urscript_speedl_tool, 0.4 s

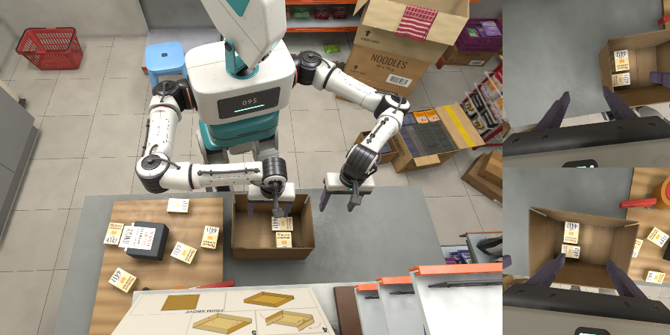R 66 905 306, 0 100 -7, -100 0 2, 100. L 285 893 323, 0 99 -14, -100 0 0, 80. Base. Camera 1124, 1 89 46, 100 -1 0

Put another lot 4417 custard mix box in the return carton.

speedl(in_tool([0.085, 0.257, -0.016, -0.01, 0.00, 0.14]), a=5) # right
rq_move(56) # right
speedl(in_tool([0.000, 0.000, 0.000, 0.00, 0.00, 0.00]), a=5) # left
rq_move(95) # left
set_base([0.000, 0.000, 0.000])
